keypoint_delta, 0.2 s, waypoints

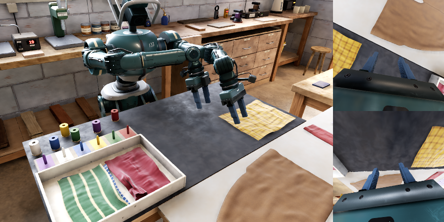R 165 486 918, 28 93 -24, 63 0 77, 56. L 293 487 807, 37 88 -31, -64 0 -77, 56. Base. Camera 651, 1 50 87, 100 -2 0

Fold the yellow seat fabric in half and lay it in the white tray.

R500500500 B499533516
